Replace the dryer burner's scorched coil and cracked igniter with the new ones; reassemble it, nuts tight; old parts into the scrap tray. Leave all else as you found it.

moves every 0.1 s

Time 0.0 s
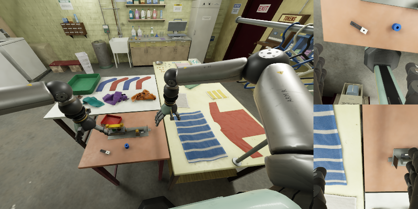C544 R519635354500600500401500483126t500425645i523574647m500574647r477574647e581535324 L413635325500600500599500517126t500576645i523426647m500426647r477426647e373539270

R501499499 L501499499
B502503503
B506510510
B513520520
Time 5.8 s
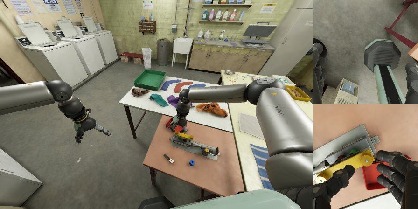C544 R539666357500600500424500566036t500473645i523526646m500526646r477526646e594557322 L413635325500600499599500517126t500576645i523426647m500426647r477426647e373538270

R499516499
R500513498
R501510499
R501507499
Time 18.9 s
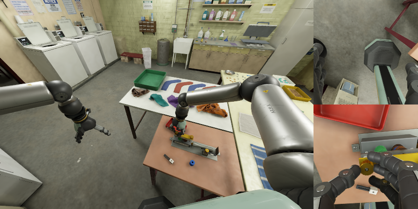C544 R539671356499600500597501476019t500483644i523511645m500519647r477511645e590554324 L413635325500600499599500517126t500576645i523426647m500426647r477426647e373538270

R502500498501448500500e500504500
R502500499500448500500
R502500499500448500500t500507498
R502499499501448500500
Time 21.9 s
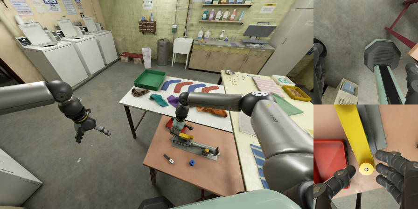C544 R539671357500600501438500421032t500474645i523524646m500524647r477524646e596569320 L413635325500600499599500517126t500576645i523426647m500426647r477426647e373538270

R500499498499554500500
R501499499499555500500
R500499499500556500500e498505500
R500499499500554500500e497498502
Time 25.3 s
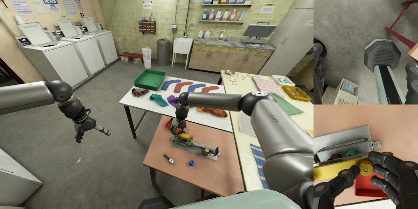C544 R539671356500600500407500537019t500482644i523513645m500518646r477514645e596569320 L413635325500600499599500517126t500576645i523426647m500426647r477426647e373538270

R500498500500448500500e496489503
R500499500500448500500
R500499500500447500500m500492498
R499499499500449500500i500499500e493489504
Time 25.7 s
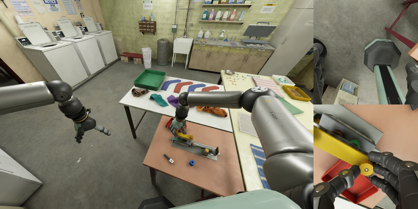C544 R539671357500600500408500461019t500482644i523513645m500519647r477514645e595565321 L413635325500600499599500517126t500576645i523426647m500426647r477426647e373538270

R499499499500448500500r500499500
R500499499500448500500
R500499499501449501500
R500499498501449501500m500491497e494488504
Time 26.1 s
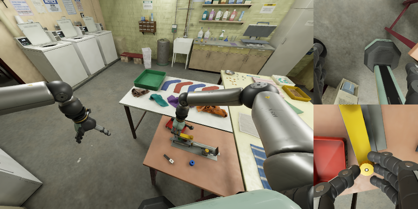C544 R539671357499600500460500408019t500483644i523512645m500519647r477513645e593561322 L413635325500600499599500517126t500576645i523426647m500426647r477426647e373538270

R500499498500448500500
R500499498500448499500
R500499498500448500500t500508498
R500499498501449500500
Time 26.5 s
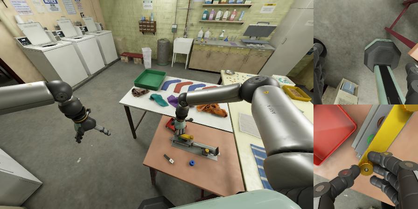C544 R539671356500600500536500407019t500483644i523512645m500519647r477513645e590555323 L413635325500600499599500517126t500576645i523426647m500426647r477426647e373538270

R501499498501449500500e497496502
R501499498500448500500e498502501
R501500498500448500500
R501500498500449500500i500499500m500490497r500499500e499503501
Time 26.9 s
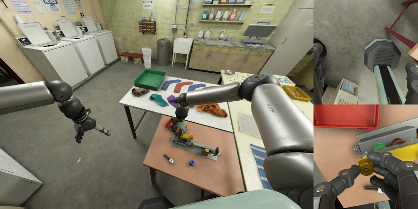C544 R538671356500600500591500458019t500482644i523512645m500518646r477513645e589554324 L413635325500600499599500517126t500576645i523426647m500426647r477426647e373538270

R501499499500448500500
R502499499501448500500e500503500
R502499499501447500500m500491497
R502500499500448500500t500506498i500501500m500491498r500501501
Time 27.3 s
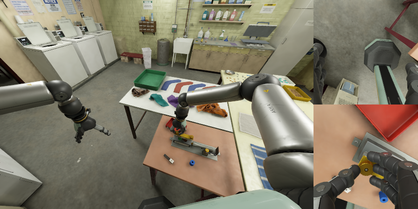C544 R539670356500600500594500534019t500482645i523511645m500518647r477512645e590554324 L413635325500600499599500517126t500576645i523426647m500426647r477426647e373538270

R501500499500448500500m500492498
R501499499500452500500t500505498i500502500m500493498
R501499499500470500500m500494498r500501500
Rt500504499i500501501r500501500
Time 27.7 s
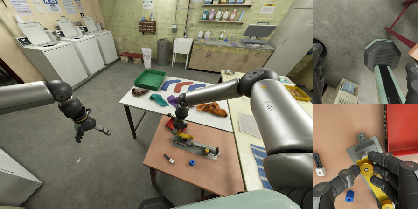C544 R539670356500600500563500578019t500482645i523513645m500518647r477514646e587550325 L413635325500600499599500517126t500576645i523426647m500426647r477426647e373538270

R501500500500498501500t500505499m500492498
Rt500506498
R501500499501500500500i500499500
R501500499t500506498m500494498
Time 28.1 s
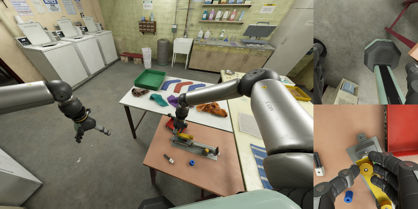C544 R538670357499600501562500578019t500482645i523513646m500518647r477514646e587550325 L413635325500600499599500517126t500576645i523426647m500426647r477426647e373538270

Rt500505499i500501500
Rt500503499i500501500m500496499
R501500499500501500500t500501500m500498500
Rt500500499m500501500
R501500499500501500500t500499500r500501500
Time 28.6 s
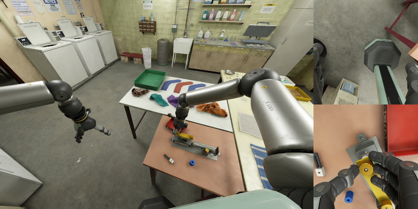C544 R539670357500600501563500578020t500481645i523513646m500519647r477514646e587550325 L413635325500600499599500517126t500576645i523426647m500426647r477426647e373538270

R501500499500505500500i500501500m500501500r500502500
R501499499500524500500t500499500i500502500m500501500r500502500
R500499499500544500500t500497500i500504500m500503500r500504500
R500499500500553500500t500493500i500509501m500506500r500507501
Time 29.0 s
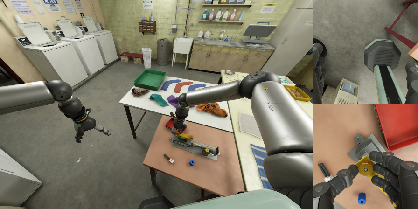C544 R539670356500600501586500551024t500479645i523515646m500520647r477516646e589552324 L413635325500600499599500517126t500576645i523426647m500426647r477426647e373538270

R501500499500554500500t500493500m500505500r500507501
R501500499500555500500t500496500m500502500
R500499499500555500500t500499500i500503500r500503500
R500499499500555500500i500502500
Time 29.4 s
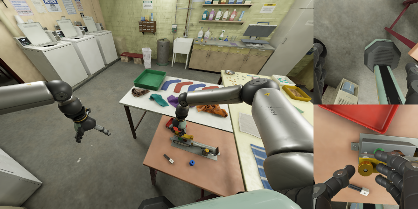C544 R539671357500600501596500473034t500473645i523523647m500525647r477523647e592558323 L413635325500600499599500517126t500576645i523426647m500426647r477426647e373538270

R500499498500556500500t500501500
R501499499500555500500
R501499499500555501500e500509500
R500500499500555500500
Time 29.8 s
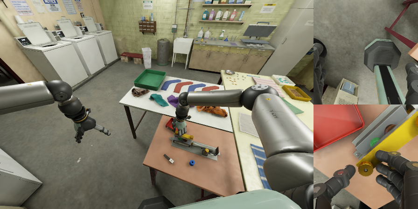C544 R539671356500600500546500411033t500474645i523524647m500524647r477524646e594563322 L413635325500600499599500517126t500576645i523426647m500426647r477426647e373538270

R500499499500555500500
R500500498499555500500
R500499499500555500500
R501499499500555500500
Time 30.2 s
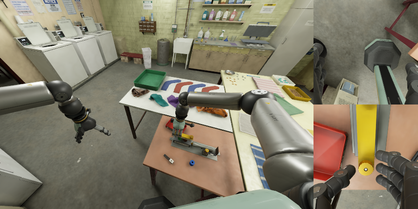C544 R538671356500600500466500406033t500474645i523524647m500524647r477524646e595568321 L413635325500600499599500517126t500576645i523426647m500426647r477426647e373538270

R501499499500555500500
R500499499500554500500e499508499
R500499499500554500500
R500499499500555500500e499506499
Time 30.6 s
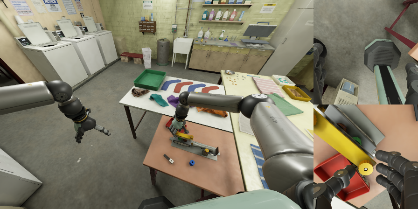C544 R539671357500600500408500461033t500474645i523524647m500524647r477524646e596572319 L413635325500600499599500517126t500576645i523426647m500426647r477426647e373538270

R500500499500555500500e499500500
R500500499500556500500
R500499499500556500500e498500501
R501499499500555500500e498499501
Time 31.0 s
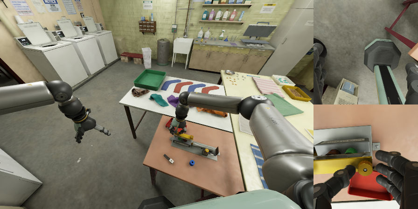C544 R539671356500600500409500542033t500474645i523524647m500524647r477524646e596573319 L413635325500600499599500517126t500576645i523426647m500426647r477426647e373538270

R501499499500554501500
R500500498500556501500e498499501
R501499499500555500500
R500498500500555500500
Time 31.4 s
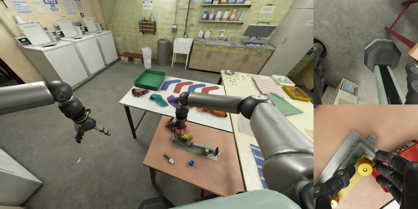C544 R538671357500600501468499595033t500474645i523524647m500524647r477524646e596573319 L413635325500600499599500517126t500576645i523426647m500426647r477426647e373538270

R501500498499552500500e499507499
R501499499500532500500
R500499499
R500499498500502500500
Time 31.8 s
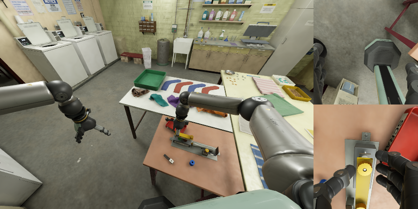C544 R539671357500600500517500599033t500474645i523524647m500524647r477524646e597575319 L413635325500600499599500517126t500576645i523426647m500426647r477426647e373538270

hold
R500499499
Rt500502500i500498500m500497499r500499500
Rt500505500i500495500m500494499r500496500
Rt500505500i500495500
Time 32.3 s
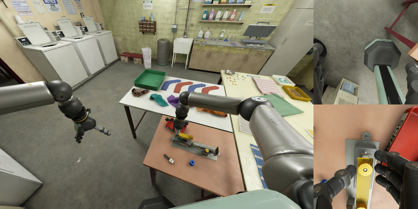C544 R539671356500600500517500599027t500477645i523521647m500521646r477522646e597575319 L413635325500600499599500517126t500576645i523426647m500426647r477426647e373538270

Rt500505500i500495500m500495500r500496500
Rt500505500i500496500m500496500r500496500
Rt500502499i500499500m500499500r500500501
Rt500506498i500498499m500498499r500499500
Rt500509496i500497498m500496498r500497498
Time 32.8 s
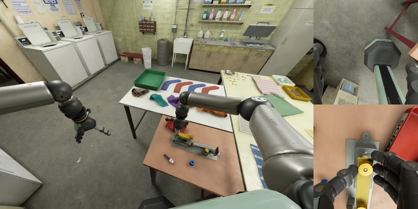C544 R539671356500600500517500599022t500479645i523517647m500519647r477519647e597575319 L413635325500600499599500517126t500576645i523426647m500426647r477426647e373538270

R500500499500496500500t500510496i500496498m500495498
R500499500500478500500t500511496i500496499m500494498r500496499
R501499500500459500500t500509497
R501499500501451500500m500493498
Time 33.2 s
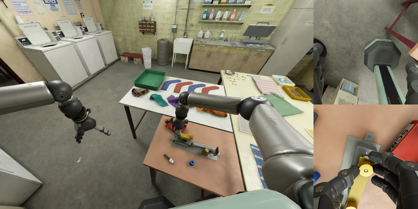C544 R538671356500600500486500599019t500482644i523513645m500518646r477515645e596574319 L413635325500600499599500517126t500576645i523426647m500426647r477426647e373538270

R501498500501448500500e498489503
R501498501500449500500t500509497
R501499501500449500500
R500499500501448501500
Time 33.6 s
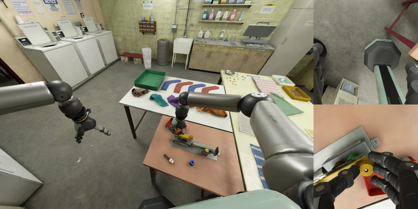C544 R539671356500600500422500562019t500482644i523512645m500518646r477514645e596570320 L413635325500600499599500517126t500576645i523426647m500426647r477426647e373538270

R500498500501447501500r500499500e496489504
R500499500500447500500
R500499500500448500500i500499500m500492498
R499499500501449500500t500508498m500491498
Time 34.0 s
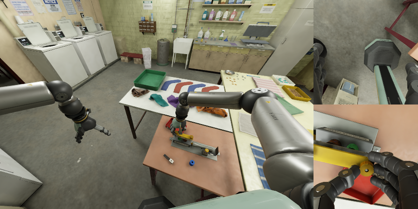C544 R539671356499600500401499489019t500483644i523512645m500519646r477513645e595566321 L413635325500600499599500517126t500576645i523426647m500426647r477426647e373538270

R499499499501448500500e492488505
R499499499500447500500
R499499499500448500500i500499500m500490497r500499500
R499499499500448500500
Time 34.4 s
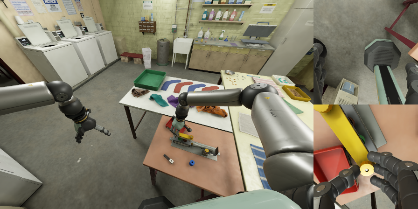C544 R539671357500600500437500423019t500483644i523511645m500519647r477513645e593561322 L413635325500600499599500517126t500576645i523426647m500426647r477426647e373538270

R500499498500449500500t500506498i500500501m500492497r500501500
R500499498501449500500t500505498i500501500m500493498e493489504
R500499498501449501500t500504499i500502500
R500499498500448500500t500503499i500502500m500494498r500502500
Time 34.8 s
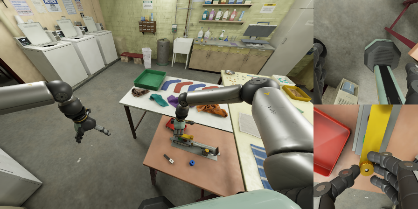C544 R539671357499600501507501400019t500482644i523512645m500519647r477514645e591556323 L413635325500600499599500517126t500576645i523426647m500426647r477426647e373538270

R500499498500447500500t500504499m500492498r500501501
R500499498500448500500t500506498i500499500r500499500e495497502
R500499499500448500500t500508497m500491497e499501502
R501499499500448500500
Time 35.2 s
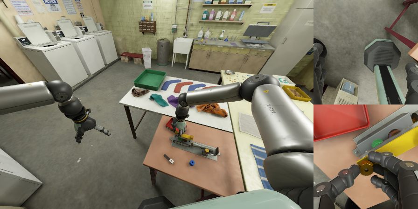C544 R539671357500600500576500435019t500482645i523512645m500519647r477514645e590554324 L413635325500600499599500517126t500576645i523426647m500426647r477426647e373538270

R501499498501449500500t500507498e499500501
R501499498501448500500t500506498m500492497e499503500
R501500499500449500500t500505499i500501501m500493498e498503501
R501499499500449500500r500501501e498501501
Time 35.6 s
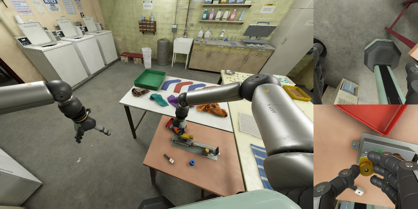C544 R539670357500600500600500506019t500482645i523512645m500519647r477514645e590554324 L413635325500600499599500517126t500576645i523426647m500426647r477426647e373538270

R501499499500449500500t500504499r500501500
R501499499500448500500t500503499i500501500m500494498
R501498499500452500500t500503499m500495498r500501500
R501496499501470501500t500502499i500501500r500502500
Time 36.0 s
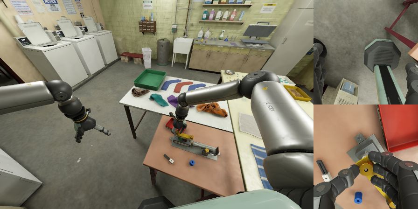C544 R539670357500600500570500572020t500481645i523513646m500518647r477514645e588551324 L413635325500600499599500517126t500576645i523426647m500426647r477426647e373538270

R501493499501489501500m500496499r500502501
R501489499500498500500t500504499m500494498r500501500
R501488499t500506498i500499500m500493498r500499500
R500491499t500508498m500492498r500498500
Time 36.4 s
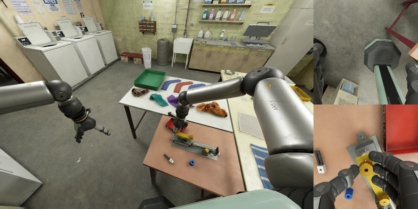C544 R539666357500600500562500579020t500481645i523513646m500518647r477516646e588548324 L413635325500600499599500517126t500576645i523426647m500426647r477426647e373538270

Rt500507498
Rt500506498m500493498
Rt500503499m500493498
R502499499500502500500t500502499i500501500m500494498r500501500
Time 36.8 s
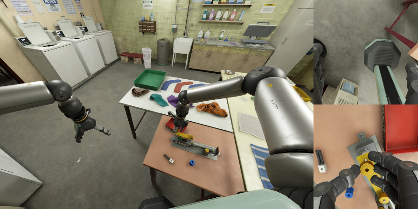C544 R539666357500600500562500578019t500483645i523513646m500519647r477514646e588547324 L413635325500600499599500517126t500576645i523426647m500426647r477426647e373538270

R507496501500508500500m500495498r500502500
R513492503500517500500t500501499i500502500
R518493506500531500500t500502500m500496499
R521497507500544500500t500503499i500501500m500494498
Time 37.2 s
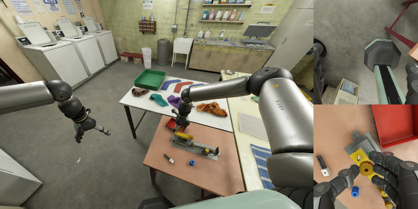C544 R543663358500600500580500560020t500481645i523514646m500519647r477516646e593547322 L413635325500600499599500517126t500576645i523426647m500426647r477426647e373538270

R525500508500550500500t500507498i500498500m500492498r500498500
R527500509500551500500t500509497i500497499r500497499e514508494
R527502509500552500500t500508497
R525504509500551500500t500506498i500499500m500493498r500499500
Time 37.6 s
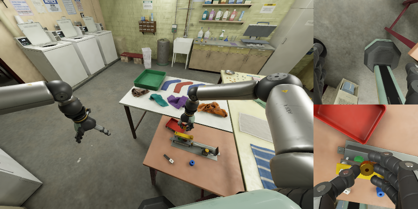C544 R554664363499600500599501488019t500483645i523512645m500519647r477514645e600552319 L413635325500600499599500517126t500576645i523426647m500426647r477426647e373538270

R527510508500552500500t500503499i500501500m500493498r500501500
R528516509500551500500t500502500i500502501m500494498r500502501
R528524510500552500500t500501500
R527529510500551500500
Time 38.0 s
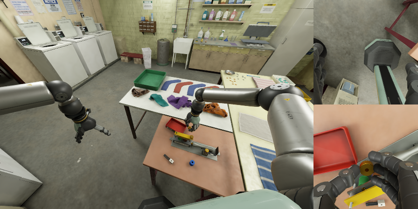C544 R566672367499600500562501422020t500482645i523513646m500519647r477515646e605560317 L413635325500600499599500517126t500576645i523426647m500426647r477426647e373538270

R527532509500551499500m500495498r500501500
R526532509500550499500t500502499i500501500m500496499r500501500
R523529508501547500500
R520525506501542500500t500502499
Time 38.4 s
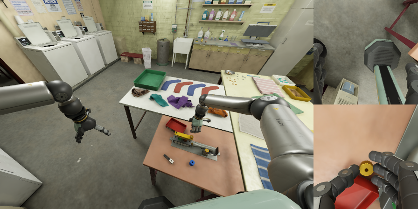C544 R577686371500600500492500400020t500482645i523514646m500519647r477516646e604572315 L413635325500600499599500517126t500576645i523426647m500426647r477426647e373538270

R515524504500531500500
R510524503500519500500t500503499m500494498
R506520501501509500500t500504499i500499500m500493498r500499500
R501513500
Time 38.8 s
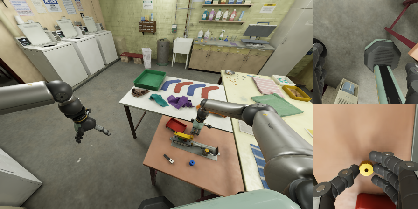C544 R582696373499600500461500408020t500481645i523514646m500519647r477516646e601580315 L413635325500600499599500517126t500576645i523426647m500426647r477426647e373538270

R500506498t500505499
R500501499500500500500t500504499m500495499
Rt500503499
R500500498i500501500r500501500
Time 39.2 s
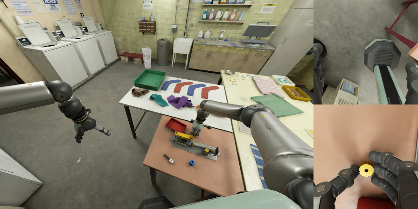C544 R582698374499600500460500408019t500482645i523513646m500519647r477515646e600581315 L413635325500600500599500517126t500576645i523426647m500426647r477426647e373538270

Rt500502499m500496499
hold
Rt500501499m500497499
Rt500501500m500499500
R500500499500499500500t500500501m500501500
Rt500499500
